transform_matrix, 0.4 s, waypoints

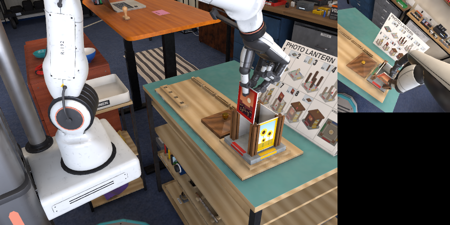R 547 -189 262, -19 4 -98, 98 -1 -19, 0, tips 22 50 177, 33 69 172, 4 67 169, -14 61 79, -31 60 72. Base. Camera -48 -730 688, 41 74 -54, 85 -53 -7
matrix: 0.015 0.981 -0.192 0.547 0.999 -0.007 0.040 -0.189 0.038 -0.193 -0.980 0.262; gripper: 0.000; thumb: 0.022 0.050 0.177; index: 0.033 0.069 0.172; middle: 0.004 0.067 0.169; ring: -0.014 0.061 0.079; little: -0.031 0.060 0.072
base: 0.000 0.000 0.000

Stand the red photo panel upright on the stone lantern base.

matrix: 0.008 0.981 -0.194 0.548 1.000 -0.010 -0.013 -0.184 -0.015 -0.193 -0.981 0.204; thumb: 0.025 0.074 0.169; index: 0.029 0.058 0.166; middle: 0.007 0.059 0.164; ring: -0.015 0.061 0.079
